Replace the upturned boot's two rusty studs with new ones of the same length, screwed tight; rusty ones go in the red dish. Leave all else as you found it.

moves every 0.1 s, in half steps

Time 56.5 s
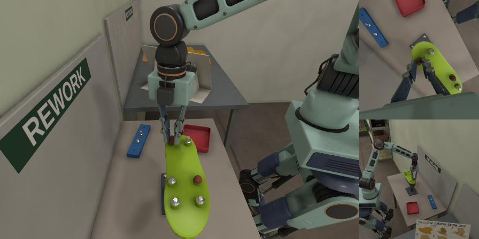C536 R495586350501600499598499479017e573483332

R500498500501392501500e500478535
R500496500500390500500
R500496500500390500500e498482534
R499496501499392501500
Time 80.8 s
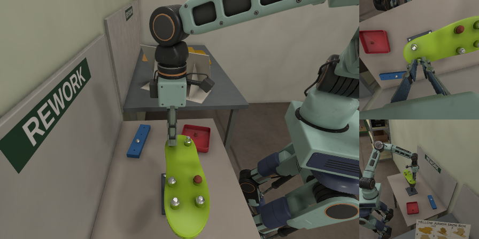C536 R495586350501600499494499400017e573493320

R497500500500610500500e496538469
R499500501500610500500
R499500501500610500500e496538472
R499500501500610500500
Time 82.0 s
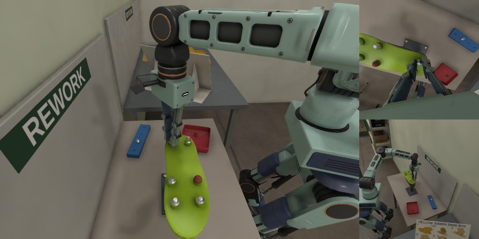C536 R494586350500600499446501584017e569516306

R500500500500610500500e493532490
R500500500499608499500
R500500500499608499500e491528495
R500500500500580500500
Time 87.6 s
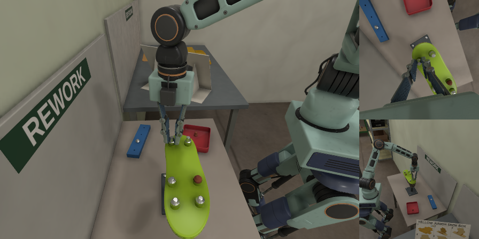C536 R495586350501600499596499473017e573483332

R499502499500610500500e500528462
R499502499500608500500
R499500499500610500500e497532462
R499500499500610500500
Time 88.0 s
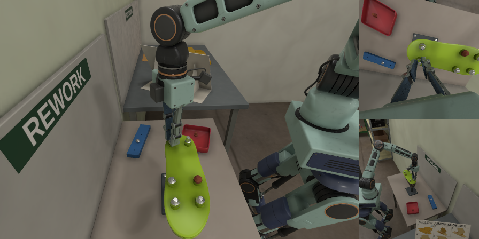C536 R495586350500600499544499410017e573489324

R499500499500608500500e496536466
R500500500500608500500
R500500500500608500500e493536469
R499502501500608500500
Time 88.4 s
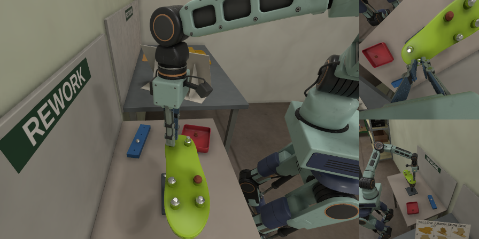C536 R495586350500600499463499407017e573496317

R500500500500610500500e493538472
R499500501500610500500
R500500500500608500500e493536478
R500500500500608500500
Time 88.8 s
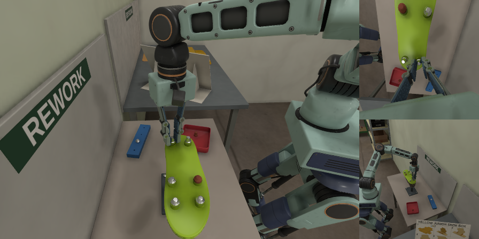C536 R494586350500600499406500465017e571504311

R500500500500608500500e494536480
R500500500500608500500
R500500500500610500500e492536485
R500500500500610500500
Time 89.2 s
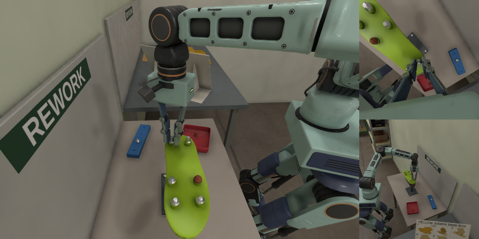C536 R494586350500600499412501547017e570512307

R500500500500608500500e494532489
R500500500500610500500
R500500500500612500500e493532490
R500500500500610500500
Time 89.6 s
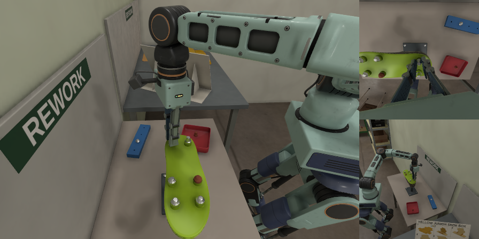C536 R494586350500600499474501597017e569519305

R500500500500610500500e494530492
R500500500500598500500
R500500500500560500500
hold
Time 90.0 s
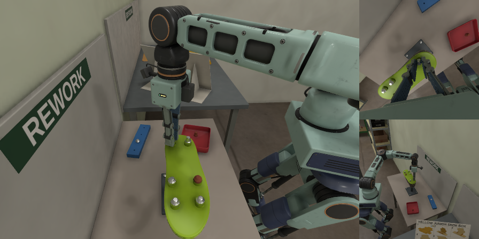C536 R494586350500600499540501592017e568524304

hold
R500500500500500500510
R500500500500500500508
hold
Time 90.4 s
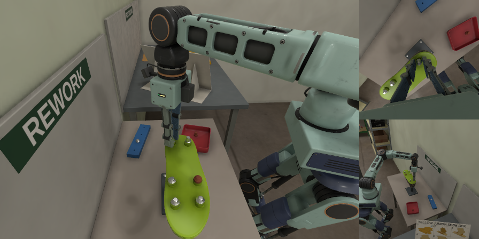C536 R494586350500600499541501591028e568524304

hold
hold
R500500500500472500500e500498500
R500500500500426500500
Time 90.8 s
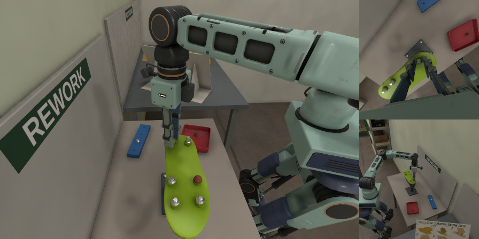C536 R494586350500600499533501594026e568523304

R500500500500398500500e506476505
R500500500500392500500
R500500500500392500500e507474507
R500500500500390500500
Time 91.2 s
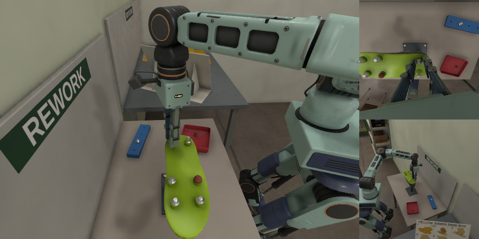C536 R494586350500600499456501590026e569517305

R500500500500390500500e507470510
R501500499500390500500
R500500500500390500500e508470512
R500500500500390500500
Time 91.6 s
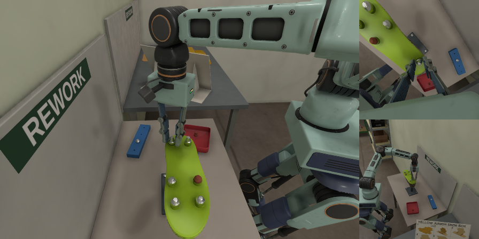C536 R494586350500600499407501537026e570510308

R500500500500390500500e506466517
R500498500500390500500
R500500500500392500500e505468518
R500500500500390500500
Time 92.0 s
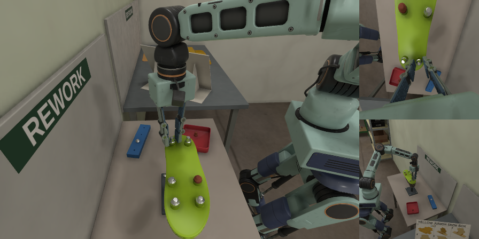C536 R494586350501600499411500455026e571503312

R500500500500392500500e505466524
R499498501500392500500
R500500500500392500500e505466527
R500500500500388500500
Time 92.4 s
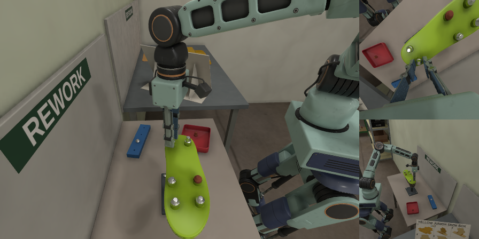C536 R494586350501600499482499402026e572495318

R500500500500390500500e503468530
R500498500499390501500
R501500499500390500500e503470532
R500500500500392500500
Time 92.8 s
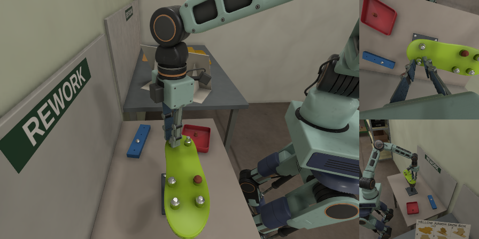C536 R495587350501600499562499421026e573488326

R499500499500392500500e501474534
R499498501500392500500
R500500500500392500500e500476535
R500500500500390500500
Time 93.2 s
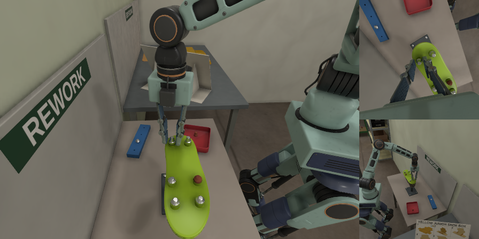C536 R494587350501600499600499493026e572482334

R501500501500392500500e500480533
R499498501499392501500
R500500500500420500500
R500500500500464500500
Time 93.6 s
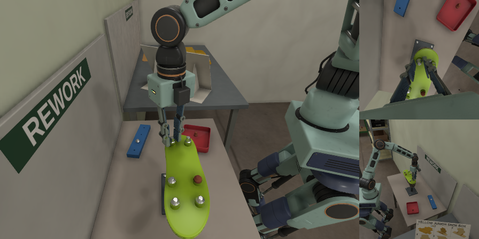C536 R494587350501600499578499563026e572478341

hold
R500500500500500500484
hold
hold
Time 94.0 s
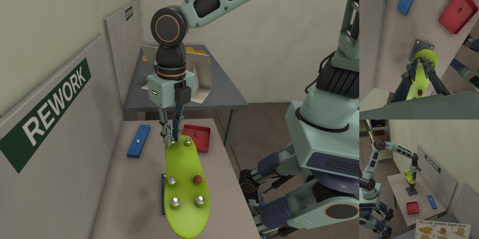C536 R494587350501600499575499566020e572478341

hold
hold
hold
hold
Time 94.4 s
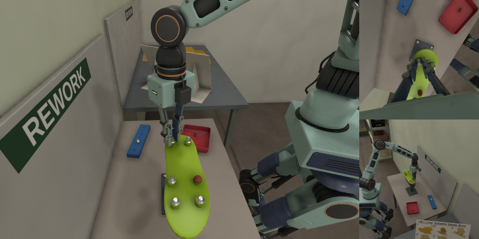C536 R495587350501600499575499566017e572478341

R500500500500530500500e504506484
R500500500500574500500
R500500500500602500500e504518466
R500500500500608500500
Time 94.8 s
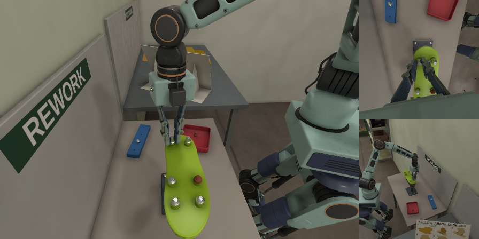C536 R495587350501600499597499524017e572480337

R500500500500610500500e503522462
R500500500500610500500
R500500500500608500500e500526462
R499500499500610500500
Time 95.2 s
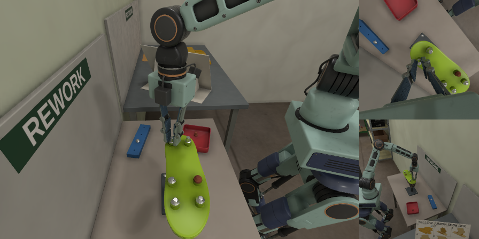C536 R495587350501600499588499453017e573485328

R499500499501608499500e499532463
R499500499500608500500
R499500499500610500500e499534463
R500500500500610500500
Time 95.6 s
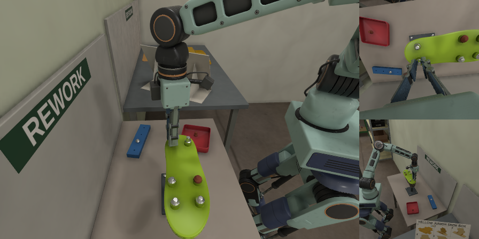C536 R495587350501600499514499401017e573492321

R500500500500608500500e495536468
R500500500500608500500
R500500500500610500500e495538473
R499500501500610500500
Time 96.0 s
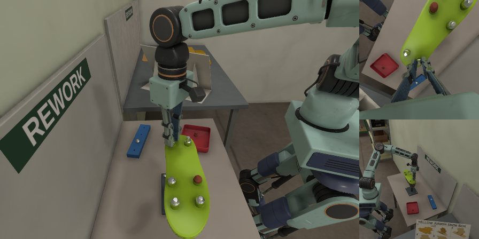C536 R494587350500600499436499423017e572500314

R500500500500610500500e492538476
R500500500500608500500
R500500500500610500500e494536480
R500500500500608500500
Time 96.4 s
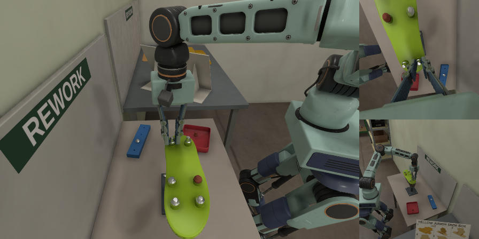C536 R494587350500600499400500496017e571508309

R500500500500610500500e492536485
R500500500500610500500
R500500500500610500500e492534488
R500500500500610500500
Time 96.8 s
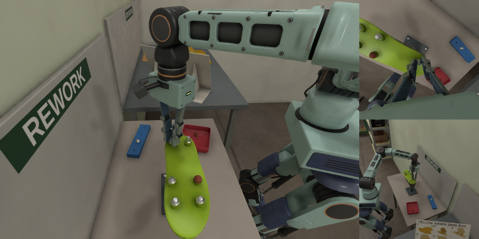C536 R494587350500600499423501563017e570515306

R500500500500610500500e493532490
R500500500500610500500
R500500500500610500500e494528492
R500500500500608500500
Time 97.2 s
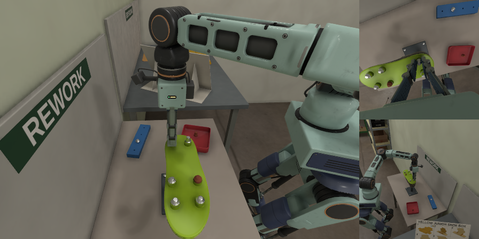C536 R494586350500600499506501600017e568522304

R500500500500580500500e494524495
R500500500500536500500
hold
hold
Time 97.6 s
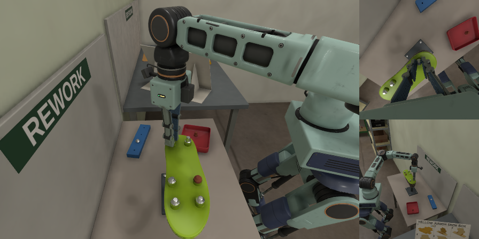C536 R494586350500600499541500591017e567525303

R500500500500500500510
R500500500500500500508
hold
hold
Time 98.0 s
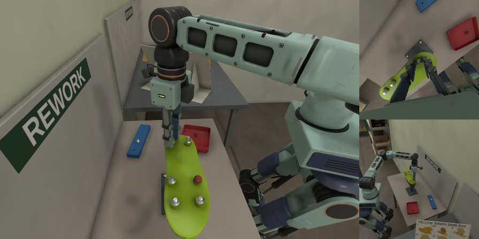C536 R494586350500600499541500591026e567525303

R500500500500488500500
R500500500500448500500
R500500500500410500500e506476505
R500500500500394500500
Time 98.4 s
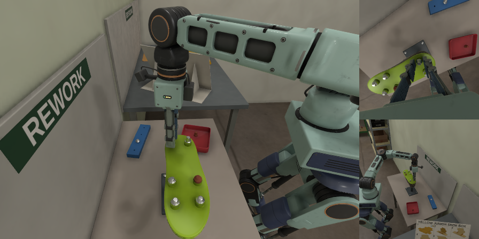C536 R494586350500600499506501600026e568522304

R501500499500392500500e505476507
R500498500500390500500
R500500500500390500500e505472510
R500500500500390500500
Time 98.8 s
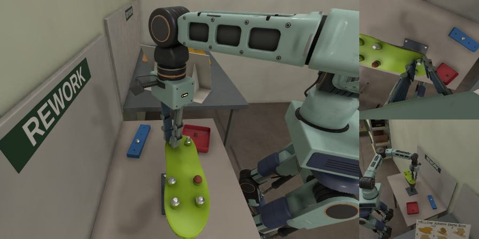C536 R494587350500600499430501572026e569516306

R500500500500390500500e508468512
R500498500500390500500
R500500500500390500500e506468514
R500500500500390500500
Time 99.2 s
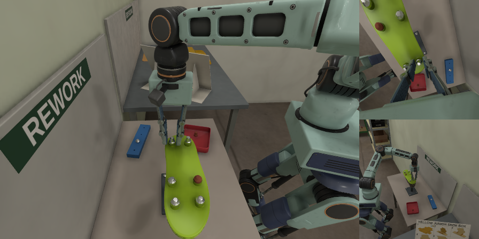C536 R494587350500600499400500496025e571508309

R500500500500390500500e505466518
R500498500500392500500
R500500500500392500500e505468521
R499500501500392500500
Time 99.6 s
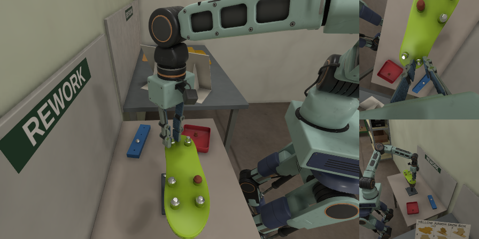C536 R494587350501600499436500423026e572500314

R499500501500392500500e505466527
R500498500500390500500
R501500499500390500500e505466527
R500500500500390500500
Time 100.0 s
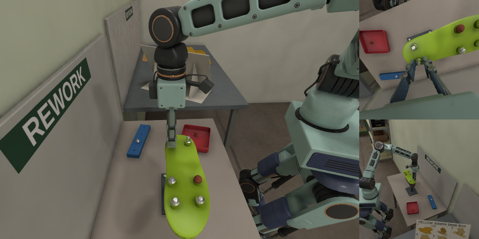C536 R494587350501600499514499401026e572493320

R501500501500392500500e503468532
R500498500500392500500
R500500500500392500500e501472534
R500500500500388500500
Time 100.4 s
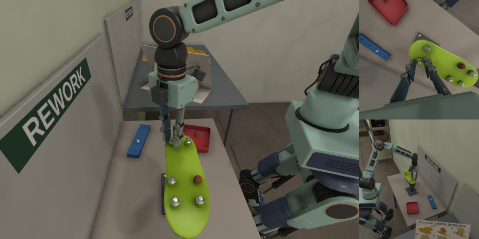C536 R494587350501600499583499444026e573486328

R500500500500392500500e501476534
R500498500499392501500
R500500500500392500500e500480535
R501500501500392500500
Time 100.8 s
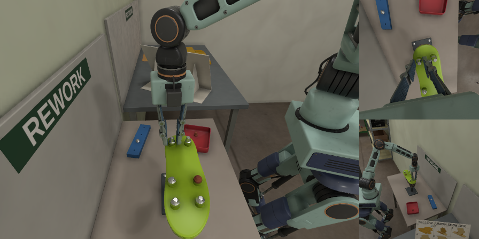C536 R495587350501600499597499524026e572481336

R500500500500402500500e498484528
R499498501500442500500
hold
hold
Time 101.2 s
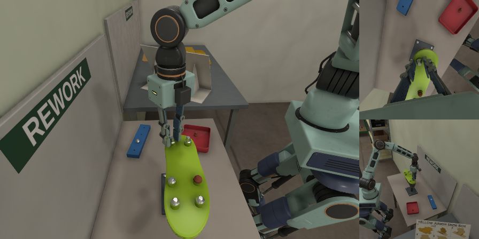C536 R494587350501600500575499566026e572479340

R501500499499500501484
hold
hold
hold
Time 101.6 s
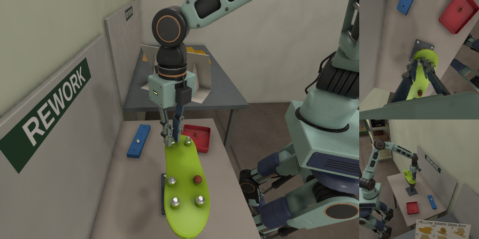C536 R495587350501600499575500566018e572478340

hold
hold
R500500500500512500500
R500500500500552500500
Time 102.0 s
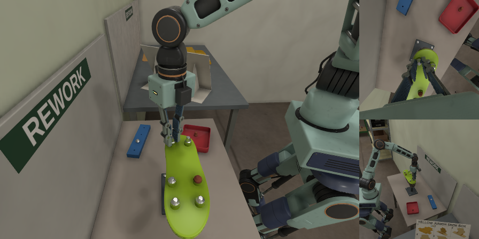C536 R495587350501600499578500563017e572478340

R500500500501590499500e502518469
R500500500501606499500
R500500500500608500500e501524460
R500500500500610500500
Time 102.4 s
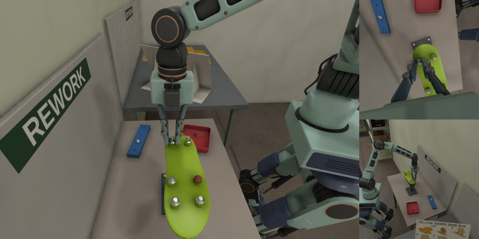C536 R495587350500600499600500493017e573482333

R500500500501610499500e498528460
R500500500499608499500
R500500500500608500500e497532462
R500500500500608500500
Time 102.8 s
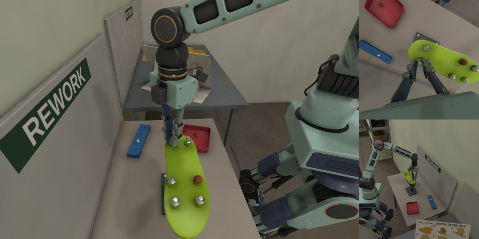C536 R495587350500600499562499421017e573488325

R500500500499610499500e494534465
R500500500499608499500
R500500500500610500500e493536469
R500500500500610500500
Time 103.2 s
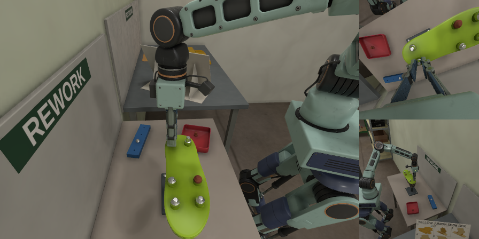C536 R494587350500600500483500401017e573496317

R500500500499608499500e495538473
R500500500499610499500
R500500500500608500500e493536478
R500500500499608501500
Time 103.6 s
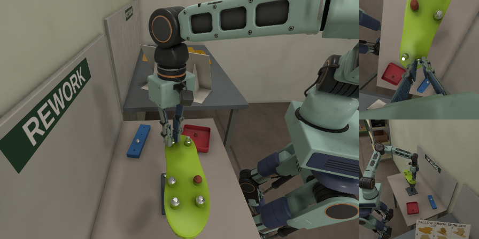C536 R494587350501600499421500438017e571504311

R500500500500608500500e494534480
R500500500500610500500
R500500500500612500500e495536482
R500500500500608500500
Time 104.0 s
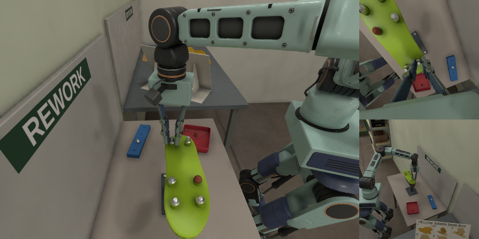C536 R494587350501600499404501527017e570511308

R500500500500610500500e495532487
R500500500500610500500
R500500500500610500500e495534487
R500500500500608500500
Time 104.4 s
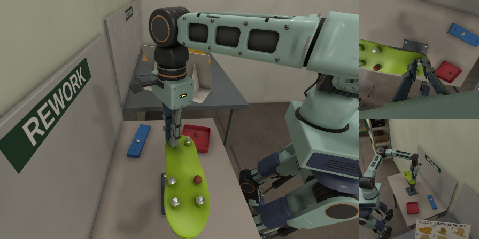C536 R494587350500600499455501589017e569518305

R500500500500610500500e494530492
R500500500500610500500
R500500500500598500500e494524495
R500500500500558500500
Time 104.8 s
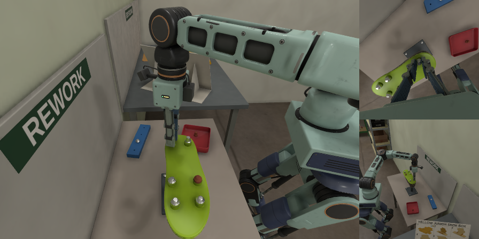C536 R494587350500600499533501594017e568524303

R500500500500520500500
hold
hold
R500500500500500500510
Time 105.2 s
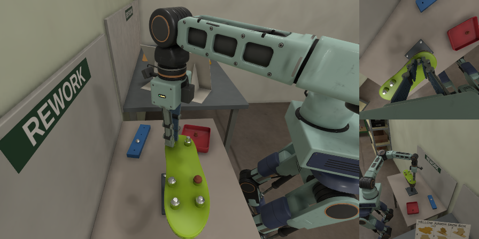C536 R494587350500600499541501591017e567525303

R500500500500500500508
hold
hold
R500500500500490500500
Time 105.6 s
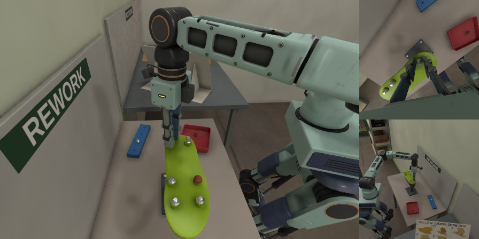C536 R494587350500600499541501591025e567525303

R500500500500450500500
R500500500500410500500e504482504
R500498500500394500500
R500500500500390500500e507474507
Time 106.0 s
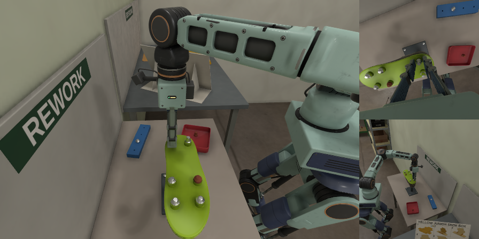C536 R494587350500600499485501599025e568521304

R500500500500390500500
R500500500500392500500e507472507
R500498500501392501500
R501500499500390500500e507470510
